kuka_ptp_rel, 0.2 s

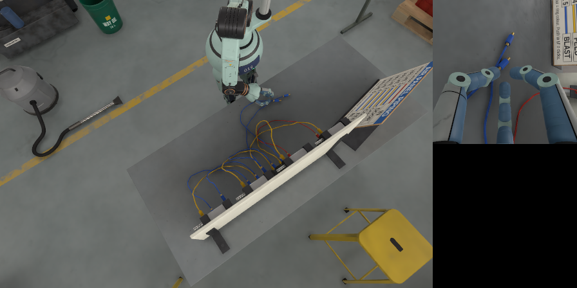R joints 43 44 134 -101 -58 58, 333 -53 895, 41 71 -58, 90 -20 40, 17, tips 0 -17 146, 14 9 146, -15 8 146. Torso joints 314. Base. Camera 835 -601 2083, -35 14 -93, 55 83 -8

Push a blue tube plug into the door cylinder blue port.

PTP_REL {A1 -3.32, A2 0.33, A3 0.34, A4 3.73, A5 0.23, A6 -0.77}
GRIP(8.7)
SET_thumb({thumb_x 0.0, thumb_y 3.9, thumb_z -0.2})
SET_index({index_x -4.1, index_y -3.2, index_z 0.0})
SET_middle({middle_x 3.8, middle_y -1.7, middle_z -0.1})
